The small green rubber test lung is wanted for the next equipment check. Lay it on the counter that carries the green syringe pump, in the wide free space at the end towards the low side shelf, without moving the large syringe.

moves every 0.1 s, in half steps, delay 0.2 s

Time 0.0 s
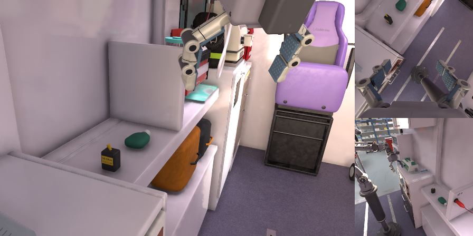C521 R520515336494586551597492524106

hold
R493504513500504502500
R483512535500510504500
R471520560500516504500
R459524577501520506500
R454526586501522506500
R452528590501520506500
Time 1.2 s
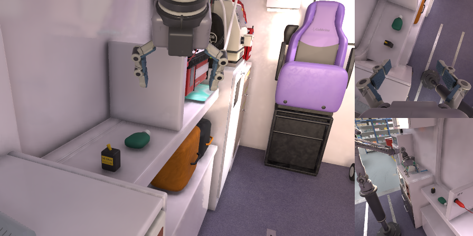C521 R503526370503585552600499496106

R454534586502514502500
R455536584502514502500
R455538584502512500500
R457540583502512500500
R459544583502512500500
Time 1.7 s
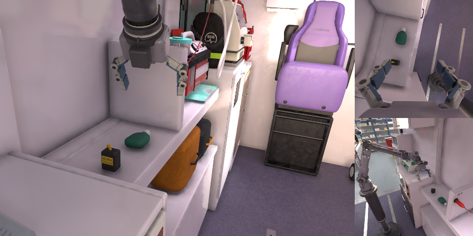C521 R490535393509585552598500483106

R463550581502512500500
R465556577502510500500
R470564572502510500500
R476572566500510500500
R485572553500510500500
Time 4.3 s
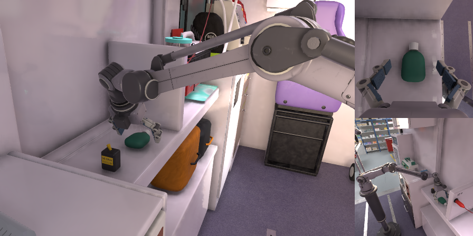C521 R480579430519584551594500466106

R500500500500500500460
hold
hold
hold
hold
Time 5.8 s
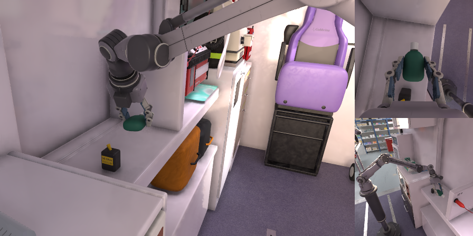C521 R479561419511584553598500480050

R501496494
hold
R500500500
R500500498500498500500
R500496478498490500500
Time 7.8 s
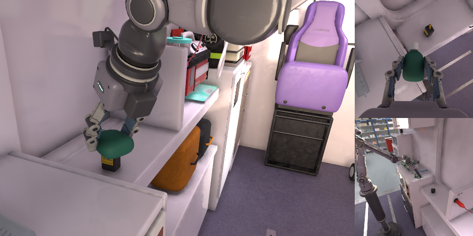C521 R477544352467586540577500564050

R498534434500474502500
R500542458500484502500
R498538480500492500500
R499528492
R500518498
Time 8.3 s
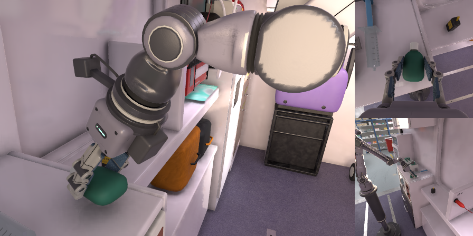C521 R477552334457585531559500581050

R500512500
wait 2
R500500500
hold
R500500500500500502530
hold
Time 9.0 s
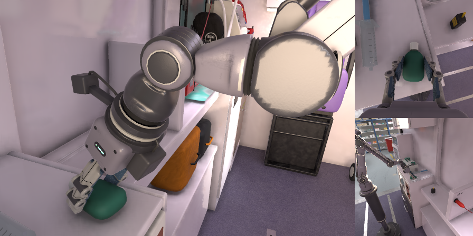C521 R477555333458585531559500581050

hold
hold
R500496500
R502478500
R504454498500500498514
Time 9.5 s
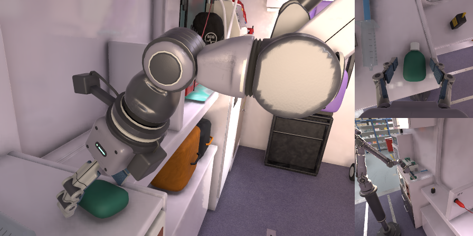C521 R477555333457585531559500581080

R511430493
R517414487500500500521
R526410480
R532414477
R532432477
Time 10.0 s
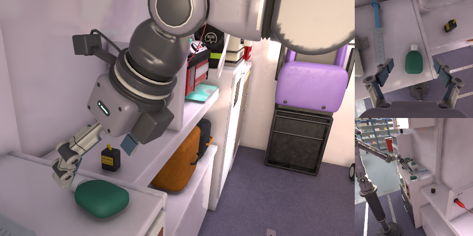C521 R479541332458585531559500581103

R526452480
R515474487
hold
hold
hold
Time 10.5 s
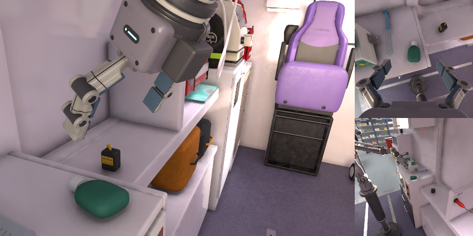C521 R486526327458585531559500581106

hold
hold
hold
hold
hold
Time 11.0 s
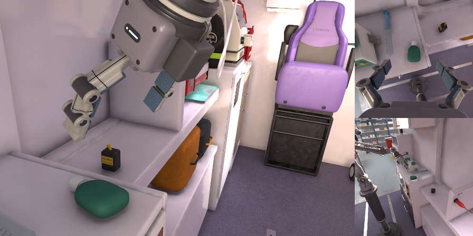C521 R486525327458585531559500581106

hold
hold
hold
hold
hold
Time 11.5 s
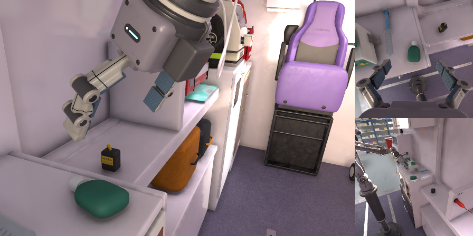C521 R486525327458585531559500581106

done
